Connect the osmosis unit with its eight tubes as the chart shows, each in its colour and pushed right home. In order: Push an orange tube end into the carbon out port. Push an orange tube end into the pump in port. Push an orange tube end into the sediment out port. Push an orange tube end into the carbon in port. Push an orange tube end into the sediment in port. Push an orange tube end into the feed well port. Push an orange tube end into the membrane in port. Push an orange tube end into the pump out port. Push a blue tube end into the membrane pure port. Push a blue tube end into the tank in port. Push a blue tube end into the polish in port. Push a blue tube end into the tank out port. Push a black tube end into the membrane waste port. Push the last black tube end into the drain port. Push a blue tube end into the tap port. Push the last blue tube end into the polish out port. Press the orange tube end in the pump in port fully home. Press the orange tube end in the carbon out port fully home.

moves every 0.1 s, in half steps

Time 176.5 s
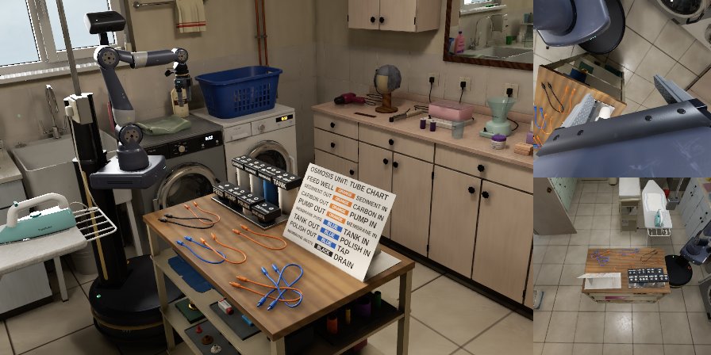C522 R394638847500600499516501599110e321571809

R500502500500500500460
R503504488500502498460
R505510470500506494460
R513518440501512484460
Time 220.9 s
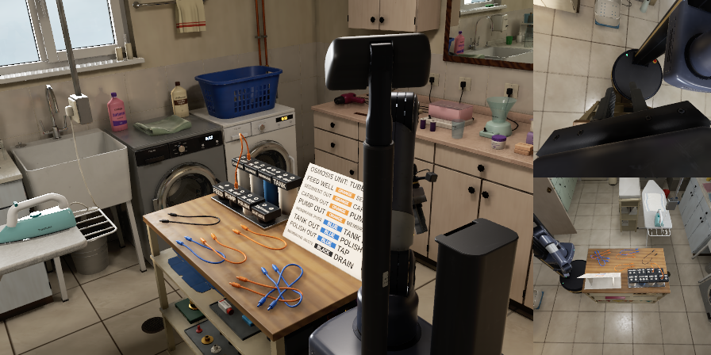C522 R607679564520585452444469423028e572578527

B498565499
B498561499
B499556500
B500551500
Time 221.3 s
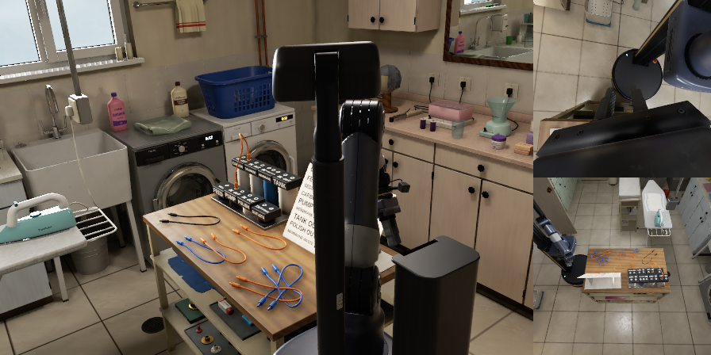C522 R581679548520585452444469423028e550578513

B500546500
B499540500
B499532500
B499526499
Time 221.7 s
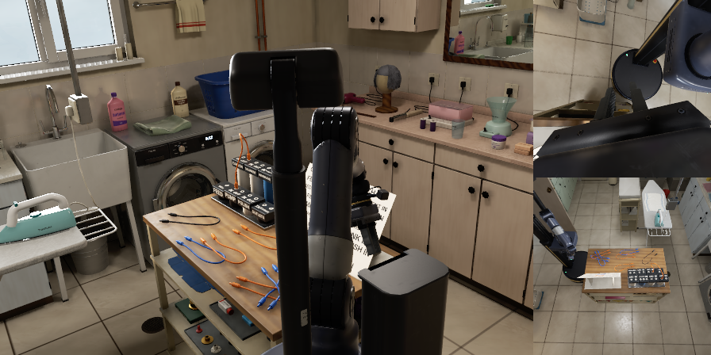C522 R566679538520585452444469423028e534578503

B500518499
B500511500
hold
B501505496
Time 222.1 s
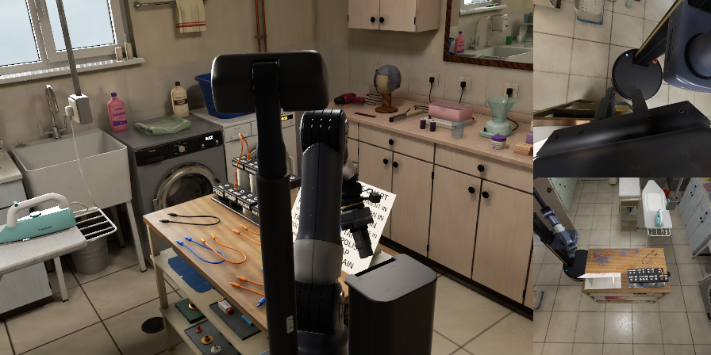C522 R561679535520585452444469423028e530578500

B503510488
B504518480
B506525473
B508532466
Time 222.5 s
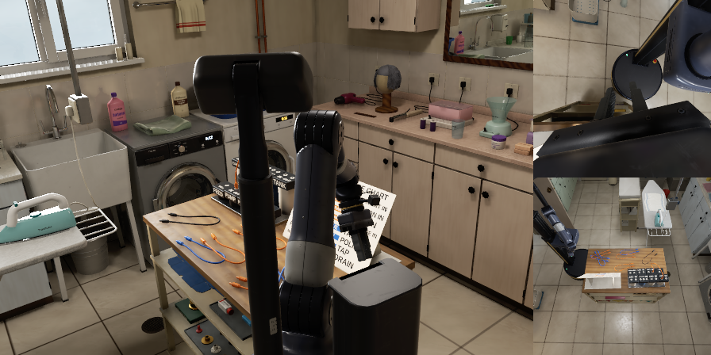C522 R559679531517585451440469426028e525578498

B510538459
B511543452
B513548447
B515553442
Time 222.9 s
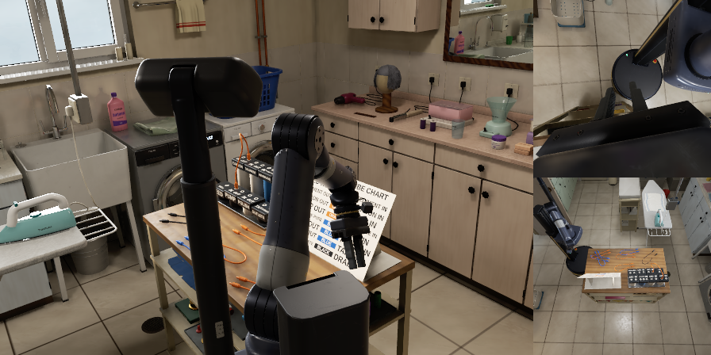C522 R552679522511585449432469434028e513578493

R498502500 B517559436
B517561433
B518565429
B519566427
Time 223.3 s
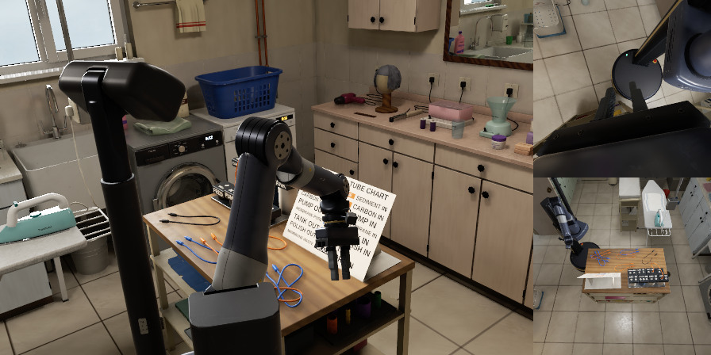C522 R537679509499585448418469451028e495578489

B520568425
B520569424
B520568425
B520568425
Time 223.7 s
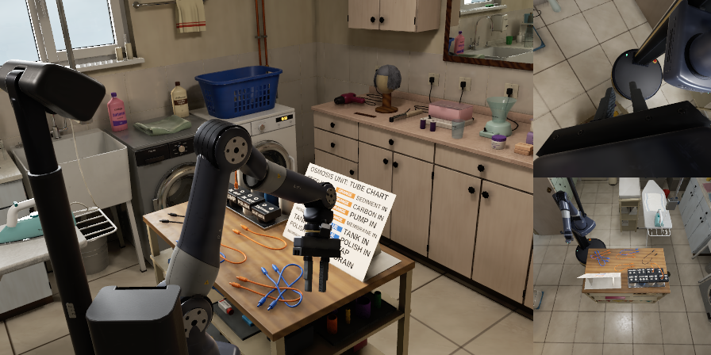C522 R519679498487585449409469471028e473578489

B519566428
B518563430
B517561433
B516558437
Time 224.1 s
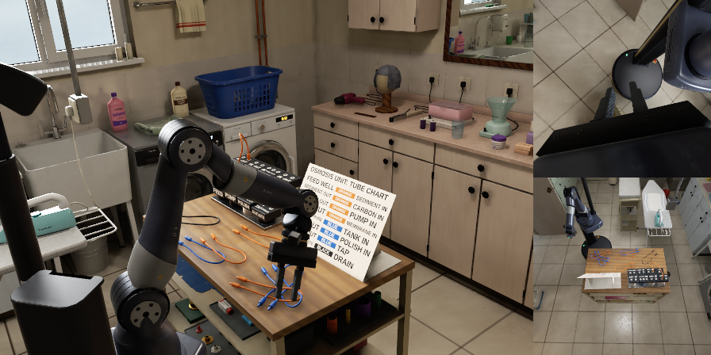C522 R501679492477585453405469491028e454578493

B515553441
B513547448
B511542453
B509536461
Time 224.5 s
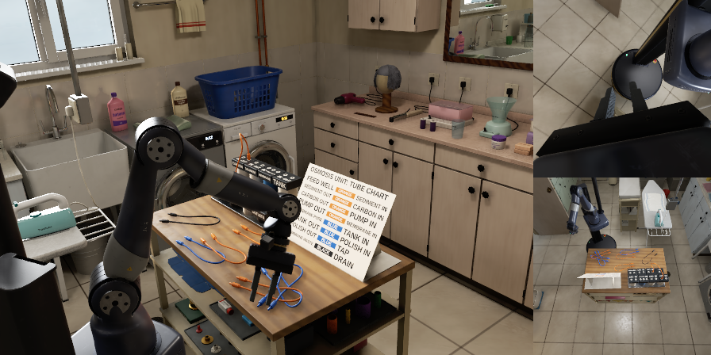C522 R486679491470585457405469507028e440578499

B508530468
B506524474
B504517481
B502510489
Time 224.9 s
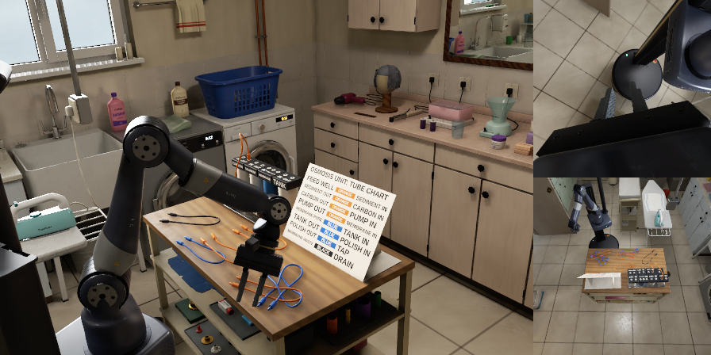C522 R479679491466585460406469515028e433578503

B501504497
B504506500
B509513501
B514522501
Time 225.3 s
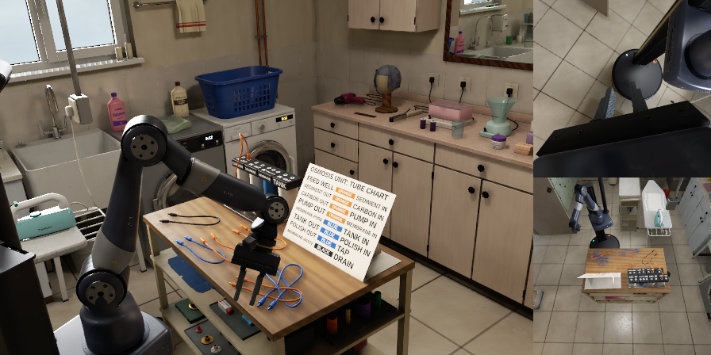C522 R477679494466585460406469515028e431578506

B518529500
B522536500
B526541501
B529547501
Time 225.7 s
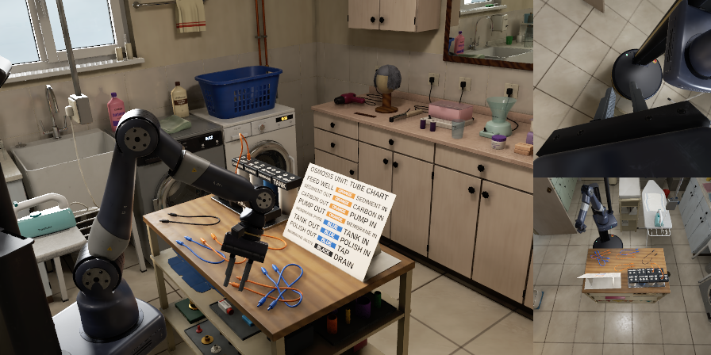C522 R469679511466585460406469515028e423578523

B532551501
B534554501
B536557500
B536557500
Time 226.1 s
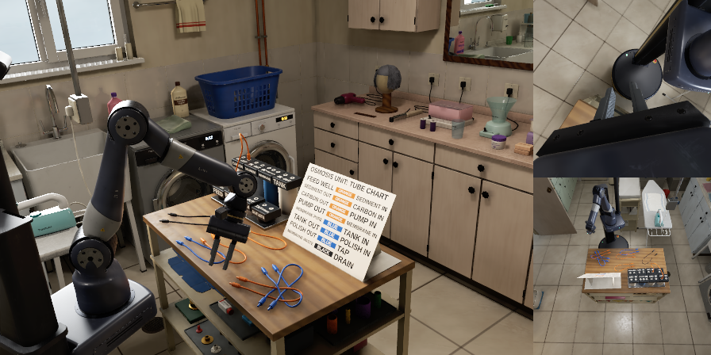C522 R457679536466585460406469515028e411578548

B535557501
B535556501
B533553501
B532550500
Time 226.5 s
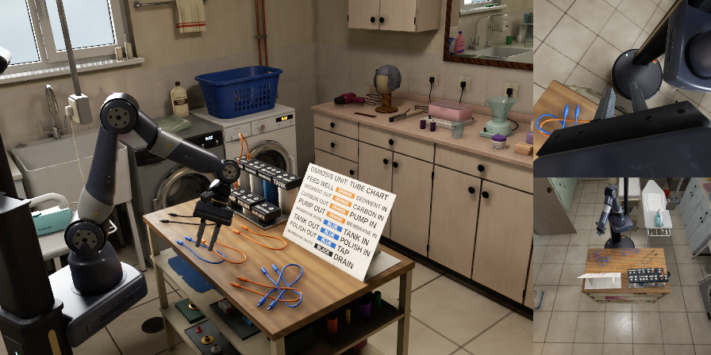C522 R444679563466585460406469514028e398578575

B528544500
B524538501
B521533501
B516526500
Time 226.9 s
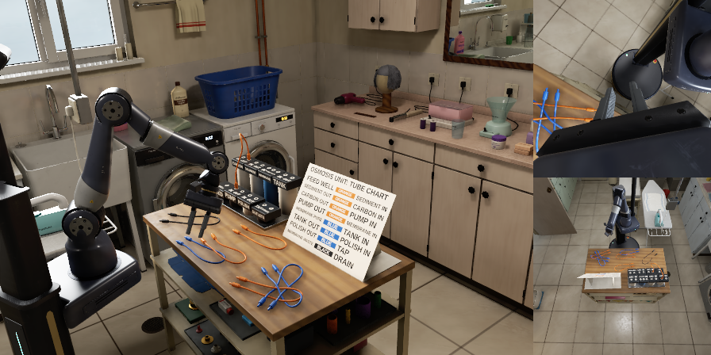C522 R435679581466585460406469514028e390578593

B511518500
B506510500
hold
hold
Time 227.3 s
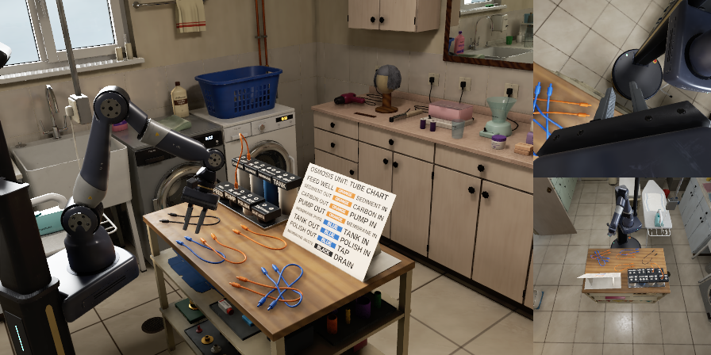C522 R432679587466585460406469514028e387578598

hold
hold
hold
B507495501
B519487503
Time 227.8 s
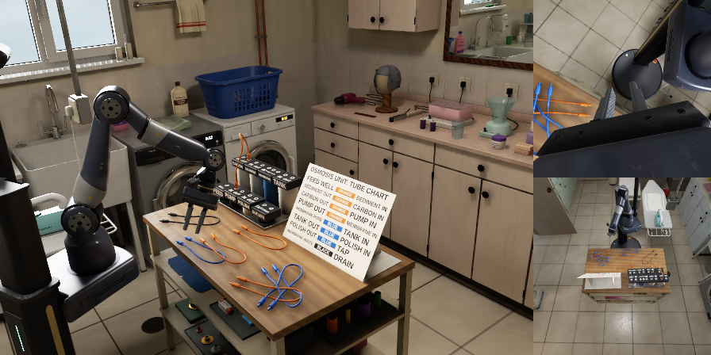C522 R433679587466585460406470514028e388578599

B528480504
B529479504
B522483503
B511492502
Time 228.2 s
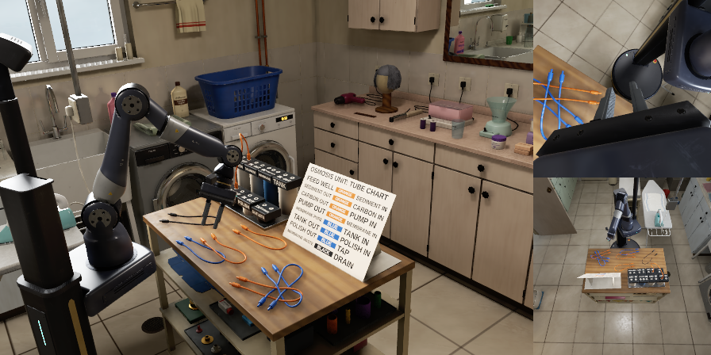C522 R447679594467585460406469513028e401578605

hold
hold
hold
hold
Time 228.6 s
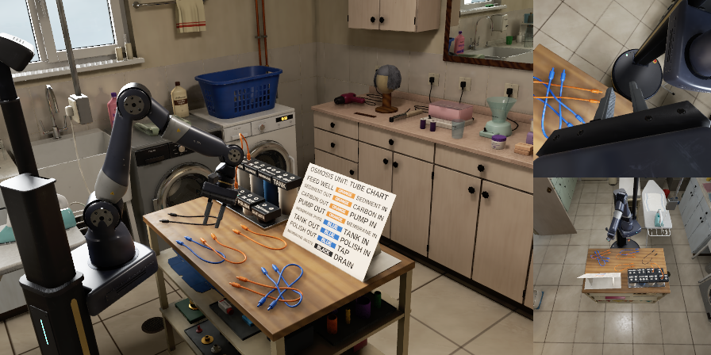C522 R447679594467585460406469513028e401578605

R502506510498508502500
R505512524496518502500
R510522542492532504500
R512530559490544508500
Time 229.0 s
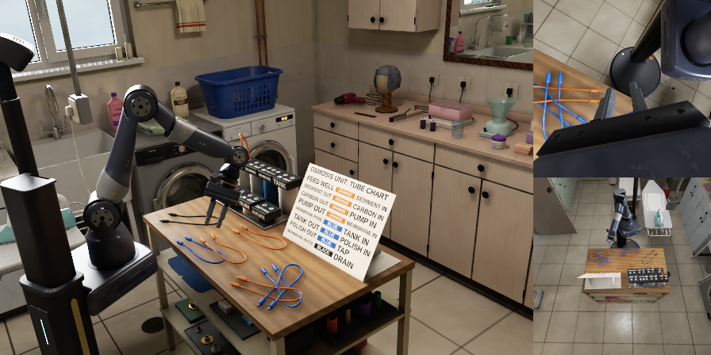C522 R448681599460583462409469527028e407581608

R515534569490552510500
R515534571488554507500
R515536573488556507500
R515534573488556507500
